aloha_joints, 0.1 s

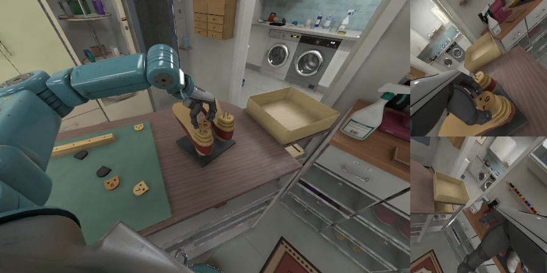R joints 144 74 -94 108 95 -95 34, 420 -379 403, 0 0 -100, 100 0 0, 96, tips 15 -12 123, 21 106 124, 4 106 125. L joints 91 61 -76 121 69 -73 43, 482 218 194, -1 1 -100, -94 33 1, 41, tips 15 -17 124, 24 -73 125, 6 -74 125. Torso joints 331. Base. Head 27 45. Camera 133 36 510, 64 32 -70, 45 -89 0
[1.588, 1.060, -1.319, 2.117, 1.199, -1.266, 0.747, 0.43, 0.015, -0.017, 0.124, 0.024, -0.073, 0.125, 0.006, -0.074, 0.125, 2.508, 1.298, -1.643, 1.881, 1.650, -1.657, 0.586, 1.00, 0.015, -0.012, 0.123, 0.021, 0.106, 0.124, 0.004, 0.106, 0.125, 0.331, 0.000, 0.000, 0.000, 0.463, 0.778]

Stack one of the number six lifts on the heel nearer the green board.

[1.566, 1.061, -1.328, 2.121, 1.172, -1.247, 0.755, 0.27, 0.015, -0.028, 0.123, 0.023, -0.066, 0.125, 0.006, -0.071, 0.124, 2.508, 1.298, -1.643, 1.881, 1.650, -1.656, 0.586, 1.00, 0.015, -0.012, 0.123, 0.021, 0.106, 0.124, 0.004, 0.106, 0.125, 0.331, 0.000, 0.000, 0.000, 0.461, 0.777]
